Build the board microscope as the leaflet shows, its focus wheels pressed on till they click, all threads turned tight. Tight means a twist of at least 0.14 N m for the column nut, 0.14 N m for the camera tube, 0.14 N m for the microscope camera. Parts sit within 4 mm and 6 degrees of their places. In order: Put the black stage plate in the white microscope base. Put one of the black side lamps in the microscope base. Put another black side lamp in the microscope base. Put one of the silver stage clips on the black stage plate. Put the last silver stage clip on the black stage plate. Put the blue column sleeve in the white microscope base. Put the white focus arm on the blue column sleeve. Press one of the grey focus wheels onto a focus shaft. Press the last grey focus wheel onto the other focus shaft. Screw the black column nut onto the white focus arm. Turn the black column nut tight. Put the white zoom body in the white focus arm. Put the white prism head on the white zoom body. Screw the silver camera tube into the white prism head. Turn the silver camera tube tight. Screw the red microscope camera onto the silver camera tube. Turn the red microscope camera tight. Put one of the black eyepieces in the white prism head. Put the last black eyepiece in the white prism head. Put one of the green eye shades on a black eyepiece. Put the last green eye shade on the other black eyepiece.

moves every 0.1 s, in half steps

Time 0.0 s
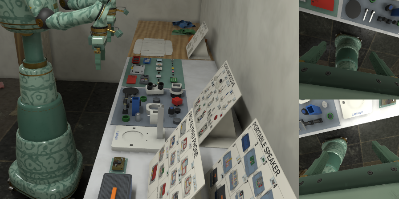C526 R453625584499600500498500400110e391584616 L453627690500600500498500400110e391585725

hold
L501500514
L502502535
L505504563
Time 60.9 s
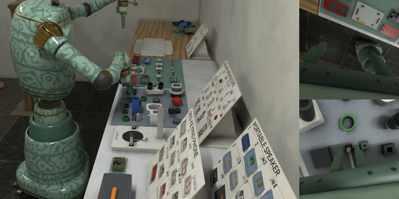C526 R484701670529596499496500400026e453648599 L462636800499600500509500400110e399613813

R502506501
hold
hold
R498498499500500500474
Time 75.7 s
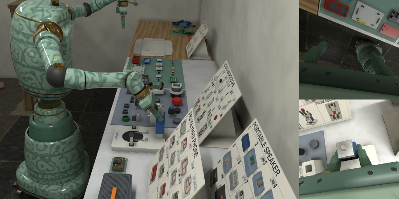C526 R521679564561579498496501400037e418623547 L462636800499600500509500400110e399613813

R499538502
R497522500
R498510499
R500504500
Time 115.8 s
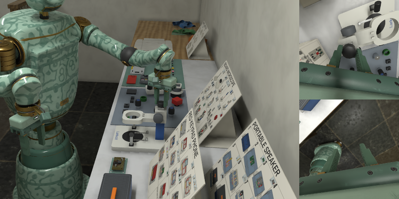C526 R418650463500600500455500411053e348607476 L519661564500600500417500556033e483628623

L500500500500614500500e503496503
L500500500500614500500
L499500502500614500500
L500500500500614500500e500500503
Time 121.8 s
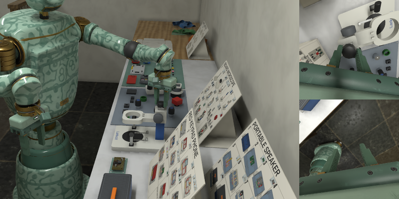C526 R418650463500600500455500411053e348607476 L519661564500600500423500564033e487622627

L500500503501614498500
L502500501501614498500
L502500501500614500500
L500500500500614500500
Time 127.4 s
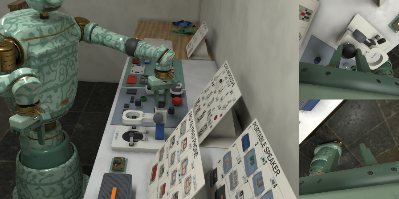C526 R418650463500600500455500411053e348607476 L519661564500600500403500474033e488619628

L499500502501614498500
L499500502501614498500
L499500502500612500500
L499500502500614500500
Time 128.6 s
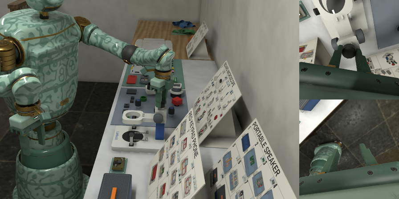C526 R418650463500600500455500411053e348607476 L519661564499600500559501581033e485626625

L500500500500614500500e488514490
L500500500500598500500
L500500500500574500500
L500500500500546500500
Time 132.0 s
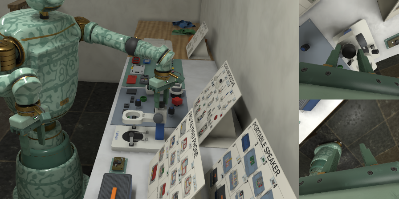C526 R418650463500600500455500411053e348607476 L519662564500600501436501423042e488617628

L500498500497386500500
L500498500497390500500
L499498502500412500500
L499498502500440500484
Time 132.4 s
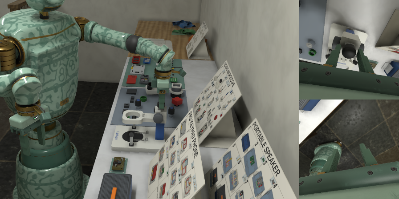C526 R419650463500600500455500411053e348607476 L519662564500600501508501400042e489614629

L499500502500470500500
L499500502500490500500
hold
L499500502500508500492
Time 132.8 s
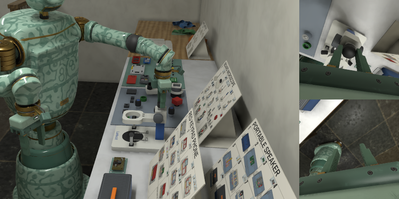C526 R418650463500600500455500411053e348607476 L519662564500600501522501402033e489613630

L499500502500548500500
L499500502500590500500
L499500502500610500500
L499500502500614500500
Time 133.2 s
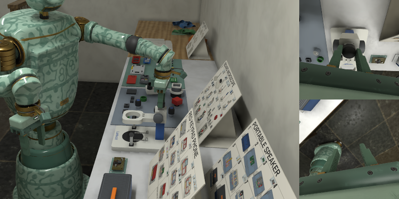C526 R418650463500600500455500411053e348607476 L519662564500600501467501406033e489615629

L499500502502616501500
L499500502502614501500
L499500502500612500500
L499500502500614500500
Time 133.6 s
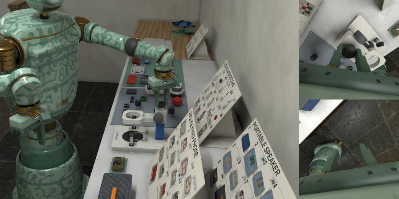C526 R418650463500600500455500411053e348607476 L519662564500600501407500463033e488619628

L499500502500614500500
L499500502500614500500
L499500502500614500500
L499500502500614500500
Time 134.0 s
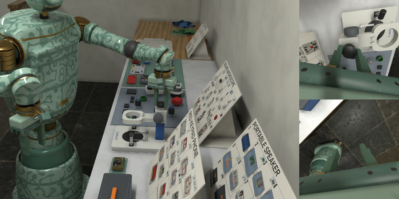C526 R418650463500600500455500411053e348607476 L519662564500600500407500537033e487621628

L499500502500614500500
L499500502501614498500
L499500502501614498500
L500500500500614500500
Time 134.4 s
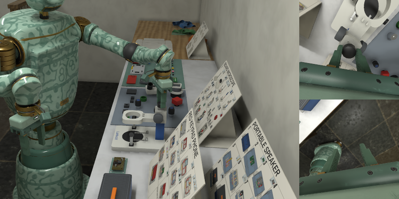C526 R418650463500600500455500411053e348607476 L519662564500600500477500597033e486624627

L500500500500614500500
L500500500500614500500
L500500500500614500500e490514490
L500500500500614500500
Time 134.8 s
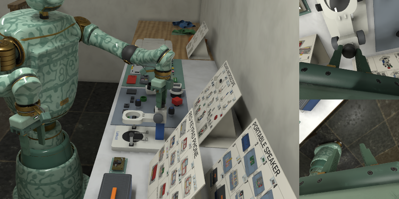C526 R418650463500600500455500411053e348607476 L519662564500600499550501587033e484626625

L500500500501614498500
L500500500501610498500
L499500502500590500500
L499500502500564500500
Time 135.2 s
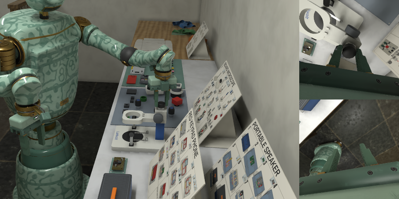C526 R418650463500600500455500411053e348607476 L519662564499600500598501518034e483628623

L500500500500536500500
hold
hold
hold
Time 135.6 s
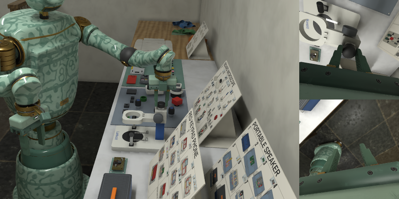C526 R418650463500600500455500411053e348607476 L519662564499600500600501503033e483628623

L499498502500500500510
L499498502500500500509
hold
hold
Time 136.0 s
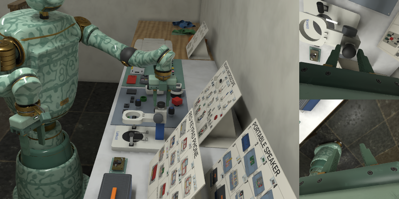C526 R418650463500600500455500411053e348607476 L519662564499600500600501503042e483628623

L500490500
L500476500
L501468508e514478511
L505468522e522478530
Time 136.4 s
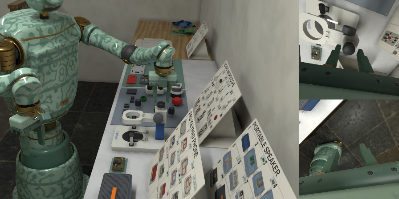C526 R418650463500600500455500411053e348607476 L519657565500600500600500503042e484625624

L512478549500492500500e533482561
L518492576499482502500e541488592
L520508599499472502500e535500609
L524516613499462502500
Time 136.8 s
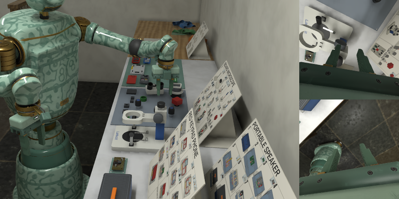C526 R419650463500600500455500411053e348607476 L523656582500600500598500518042e492623641

L525522618500456503507
L526526620502454501500
L526526617502454501507
L526528617502454501500
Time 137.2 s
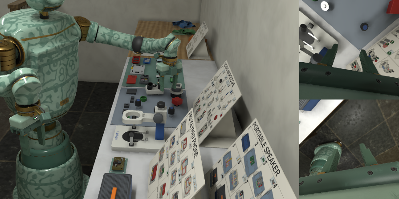C526 R418650463500600500455500411053e348607476 L529662608500600500586500550056e494626665

L525528618502454501508
L526528617500456500500
L526530617500456500507
L526532617500454500500
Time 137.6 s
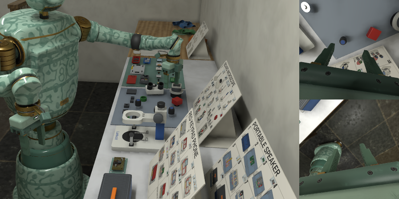C526 R418650463500600500455500411053e348607476 L535668633500600500565501576071e489628684

L526532614500456500500
L526532614500456500500
L524532613502456501500
L524532613503454500500
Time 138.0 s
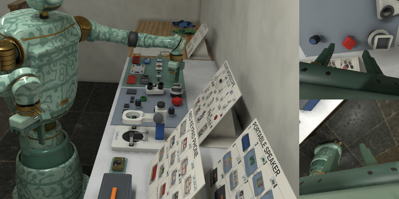C526 R418650463500600500455500411053e348607476 L541676657499600500535501594071e483628698

L524534610501460498500
L522534606500470500500
L519530590500480500500
L515526567501490498500
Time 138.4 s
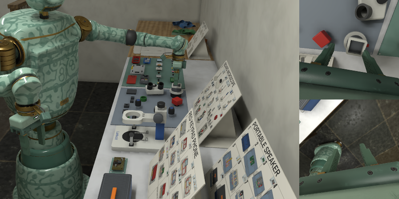C526 R418650463500600500455500411053e348607476 L545683678499600500515500599071e479628705

L508518540501496498500
L503506515
L500500503
hold
hold
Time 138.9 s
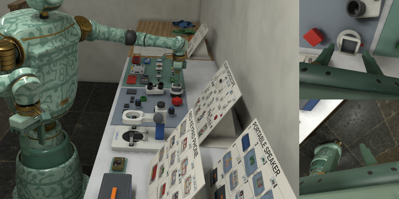C526 R418650463500600500455500411053e348607476 L546685682499600500514500599071e478628706

hold
L498510499
L498522499
L500532500
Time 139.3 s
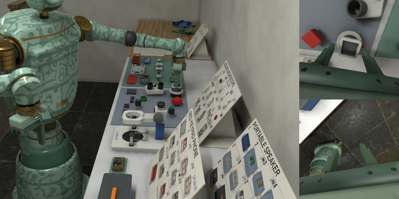C526 R418650463500600500455500411053e348607476 L546688682499600500515500599071e478629705

L502536501
L499532502
L497522500
L500510500
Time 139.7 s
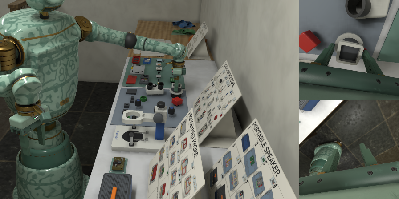C526 R418650463500600500455500411053e348607476 L546694682499600500515500599071e478632704

L500504500
L500502500
hold
hold
L499498502500498500460
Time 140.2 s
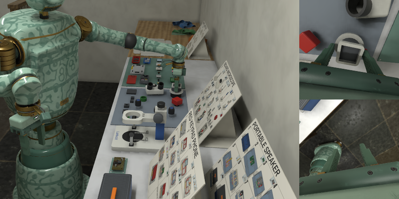C526 R418650463500600500455500411053e348607476 L546695682499600500515500599071e478632704

L499498502500498500460
L500500500500500500460
L500500500500500500490
L500500500500500500490
L500500500500500500490
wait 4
L497478497
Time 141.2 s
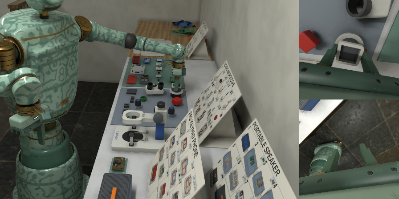C526 R418650463500600500455500411053e348607476 L546695682499600500514500599057e478632704

L493456489500504500500
L484434466498510499500
L471424440498518499500
L460426419500530500500
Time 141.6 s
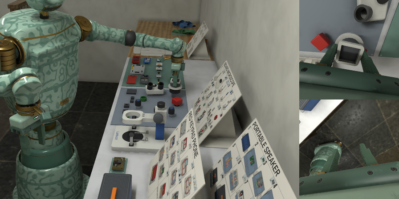C526 R419650463500600500455500411053e348607476 L543683675500600500521500598057e477628706

L453436402500540500500
L448448393500544500500
L446454392500544500500
L445458391499544502500
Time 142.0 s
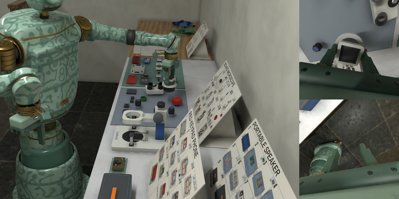C526 R419650463500600500455500411053e348607476 L532672653500600501550499587057e481627703

L444460388499544502500
L444464388500544500500
L444466388500544500500
L444470388499544502500
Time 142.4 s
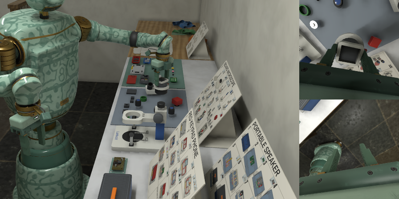C526 R419650463500600500455500411053e348607476 L520665629500600501575499566057e487626691

L444472388497544500500
L444474388498544499500e525502412
L444476388500544500500
L444478388500544500500
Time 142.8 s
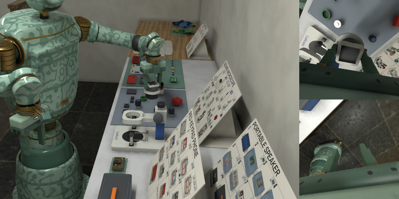C526 R419650463500600500455500411053e348607476 L508660605500600501593500538057e493626672

L443480389500544500500
L443484389500542500500e504484400
L446488389498540499500e494488397
L450494397497532500500e486498403
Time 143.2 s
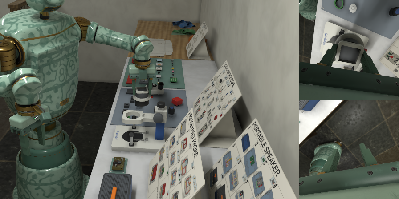C526 R419650463500600500455500411053e348607476 L497658581500600501600500507057e493623649

L454502411497520500500
L467514437498510499500
L480520461500504500500
L491514482
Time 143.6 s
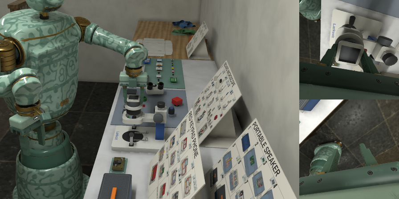C526 R419650463500600500455500411053e348607476 L489660566500600501600500496057e489625635

hold
hold
hold
hold
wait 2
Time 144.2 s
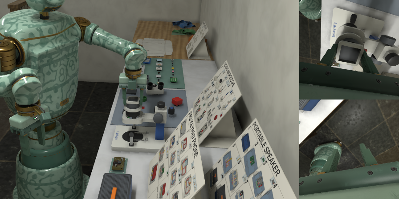C526 R419650463500600500455500411053e348607476 L489661565500600501600500496057e489626634

L500496503
hold
hold
hold
L496502502498500499500
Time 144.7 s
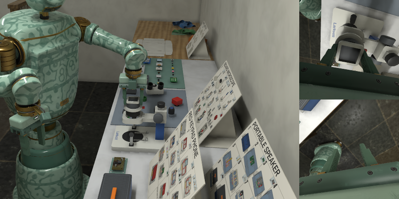C526 R419650463500600500455500411053e348607476 L489661565500600501600500497057e489626635

L496506502
L499506502
L500502500
L499502502
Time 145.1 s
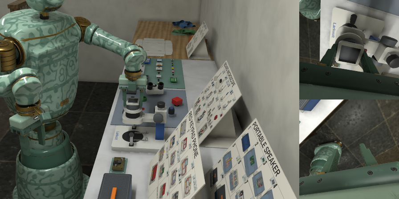C526 R419650463500600500455500411053e348607476 L489663566501600500600500497057e489628635

L499502502
hold
hold
hold
L499504502
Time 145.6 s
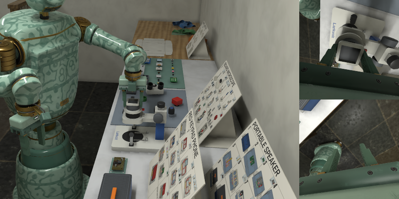C526 R419650463500600500455500411053e348607476 L489664566501600500600499497057e489628635

L499510502
L499516502
L497520500
L497518500
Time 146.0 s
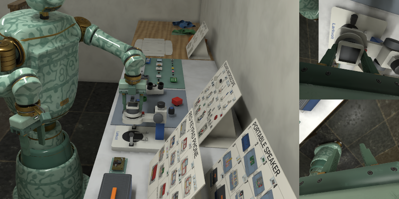C526 R419650463500600500455500411053e348607476 L489669566501600500600499497057e488632635

L500512500
L500508500
L499504502
hold
hold
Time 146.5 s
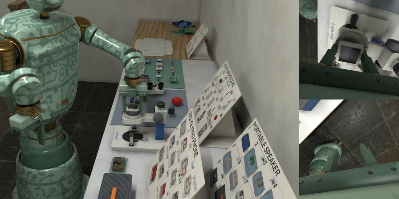C526 R418650463500600500455500411053e348607476 L489670566500600500600500497057e487633635

L499502502500500500511
hold
hold
hold
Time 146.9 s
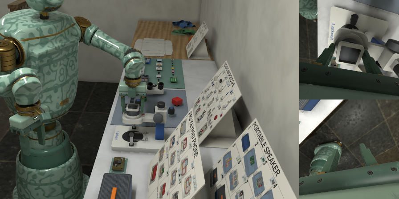C526 R418650463500600500455500411053e348607476 L489671566500600500600500496068e487634636

L500490500
L499474502
L499458504
L501444508500496500500
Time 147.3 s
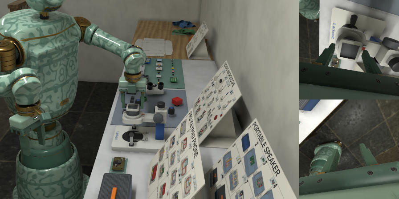C526 R418650463500600500455500411053e348607476 L489664566501600500600499497068e488630636

L504444529500486500500
L510456560500470500500
L519472585499450502500
L520486599499430502500e520474599
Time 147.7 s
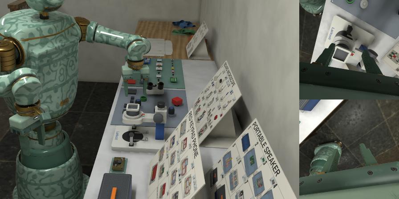C526 R419650463500600500455500411053e348607476 L492656580501600500597499525068e494620647

L520498602500418503504e512480603
L520508602502414501500e505482605
L520514602502414501513
L520516602502414501500
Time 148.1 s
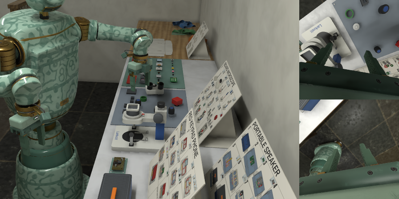C526 R419650463500600500455500411053e348607476 L496658601501600500563500578081e495617670

L520518602499414502508
L520520602499414502500
L522522600502414501508
L520522599502414501500
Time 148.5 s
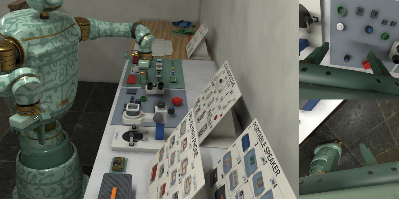C526 R418650463500600500455500411053e348607476 L501662623500600500502500600097e489614692

L520522599502414501508
L520522599500416500500
L519524598500416500505
L519526598500416500500
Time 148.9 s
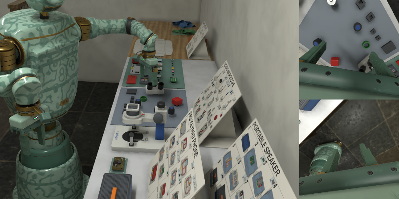C526 R418650463500600500455500411053e348607476 L505668644500600500441500581110e479613710

L521526597502416501500
L521526597502416501500
L520528596500416500500
L520528596500416500500
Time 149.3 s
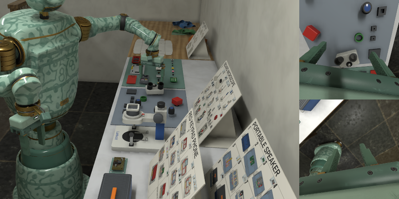C526 R418650463500600500455500411053e348607476 L510674665499600500405500530110e468610721

L519530598500424500500
L520532599500438500500
L519530590500458500500
L514526568501478498500
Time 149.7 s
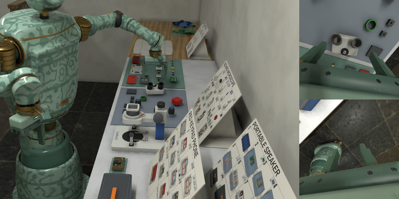C526 R418650463500600500455500411053e348607476 L514680683499600499400499491110e459608728

L509518543501492498500
hold
L499500504500500500500
hold
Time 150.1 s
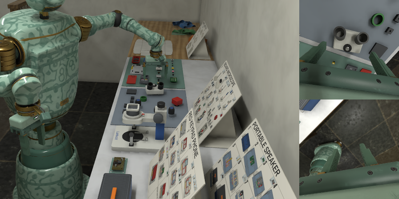C526 R418650463500600500455500411053e348607476 L515682689500600499401500487110e458607728

L500500500
L501506498
L500516497
L500526497
